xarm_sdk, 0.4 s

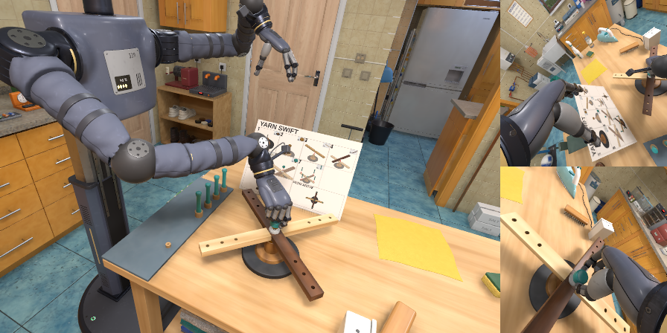R 625 -17 140, 0 1 -100, 86 -51 0, 15, tips 14 27 124, 16 68 125, 6 45 63, -10 43 56, -22 42 51. L 476 262 479, 0 0 -100, -100 0 0, 96, tips 15 12 123, 21 -106 124, 4 -106 125, -13 -107 122, -28 -104 102. Base. Camera 752 -606 648, -31 81 -50, 91 40 8
right.set_servo_cartesian([625.4, -16.7, 140.0, -179.9, -0.4, 59.4])
right.set_gripper_position(130)
right.move_thumb(13.7, 26.9, 124.1)
right.move_index(15.7, 68.4, 124.9)
right.move_middle(6.2, 44.8, 63.0)
right.move_ring(-10.3, 43.1, 56.0)
right.move_little(-22.3, 42.1, 50.9)
left.set_servo_cartesian([476.4, 262.3, 479.1, 180.0, 0.0, -90.0])
left.set_gripper_position(850)
left.move_thumb(15.1, 12.0, 123.1)
left.move_index(21.1, -105.6, 124.2)
left.move_middle(4.0, -106.2, 125.3)
left.move_ring(-12.5, -106.9, 121.5)
left.move_little(-28.1, -104.4, 102.2)
base.move(0.0, 0.0, 0.0)

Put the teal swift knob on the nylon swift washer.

right.set_servo_cartesian([625.6, -15.2, 139.9, -180.0, -0.1, 74.0])
right.set_gripper_position(179)
right.move_thumb(13.8, 22.5, 124.0)
right.move_index(16.2, 73.1, 124.8)
right.move_middle(6.2, 44.6, 63.2)
right.move_ring(-10.7, 42.6, 55.7)
right.move_little(-22.0, 42.2, 50.9)
left.set_servo_cartesian([477.1, 262.7, 478.8, 180.0, 0.0, -90.0])
